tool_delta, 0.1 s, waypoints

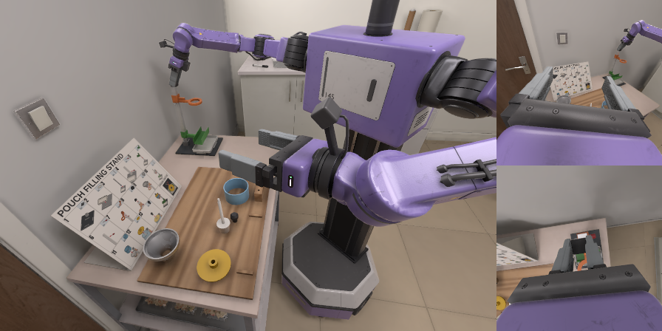R -366 351 1097, -46 89 7, 17 1 99, 26. L -16 222 329, -80 7 60, 60 14 79, 94. Base. Camera 710, -4 62 79, 100 6 0

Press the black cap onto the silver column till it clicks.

R510506510500502500474 L499500501 B500500500
